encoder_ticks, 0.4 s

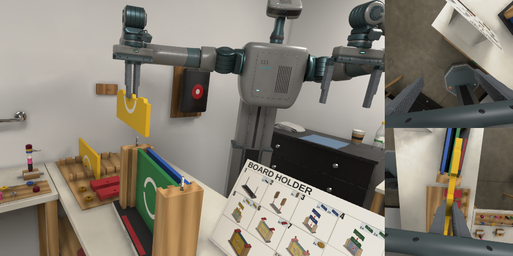R joints 64 85 -47 107 93 -107 -17, 448 -581 438, 0 0 -100, 61 -79 0, 14. L joints 104 35 -83 116 -73 98 -97, 505 134 495, 0 0 -100, 0 -100 0, 128. Torso joints 891. Base. Camera 1304 -317 551, -97 -4 -24, -6 99 10
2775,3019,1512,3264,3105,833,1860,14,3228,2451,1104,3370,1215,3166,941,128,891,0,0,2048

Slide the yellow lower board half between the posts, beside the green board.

2912,2833,1415,3152,3038,781,1933,0,3231,2451,1106,3370,1218,3167,942,128,889,0,0,2048
